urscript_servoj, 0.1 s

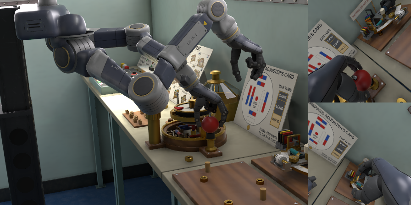R joints 53 75 -44 81 55 -94 8, 573 -373 285, 0 0 -100, 100 0 0, 34, tips 15 22 124, 24 71 125, 6 72 125, -10 40 66, -21 39 59. L joints -29 88 -102 50 61 -67 74, 499 -254 113, -1 1 -100, -97 26 1, 56, tips 15 -11 124, 24 -82 125, 6 -82 126, -10 -42 56, -22 -42 51. Torso joints 611. Base. Camera -53 -1599 588, 25 93 -26, 96 -28 -6
servoj([0.9200, 1.3132, -0.7612, 1.4167, 0.9540, -1.6429, 0.1431]) # right
rq_move(165) # right
set_thumb([0.015, 0.022, 0.124]) # right
set_index([0.024, 0.071, 0.125]) # right
set_middle([0.006, 0.072, 0.125]) # right
set_ring([-0.010, 0.040, 0.066]) # right
set_little([-0.021, 0.039, 0.059]) # right
servoj([-0.5059, 1.5415, -1.7734, 0.8675, 1.0614, -1.1668, 1.2876]) # left
rq_move(106) # left
set_thumb([0.015, -0.011, 0.124]) # left
set_index([0.024, -0.082, 0.125]) # left
set_middle([0.006, -0.082, 0.126]) # left
set_ring([-0.010, -0.042, 0.056]) # left
set_little([-0.022, -0.042, 0.051]) # left
set_torso([0.611])
set_base([0.000, 0.000, 0.0000])

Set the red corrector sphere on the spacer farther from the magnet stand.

rq_move(164) # right
set_thumb([0.015, 0.023, 0.124]) # right
set_little([-0.021, 0.040, 0.060]) # right
servoj([-0.4939, 1.5659, -1.7539, 0.8868, 1.0713, -1.1947, 1.2750]) # left
rq_move(71) # left
set_thumb([0.015, -0.004, 0.124]) # left
set_index([0.024, -0.089, 0.125]) # left
set_middle([0.006, -0.091, 0.125]) # left
set_ring([-0.010, -0.041, 0.058]) # left
set_little([-0.021, -0.040, 0.056]) # left
set_base([0.000, 0.000, 0.0001])
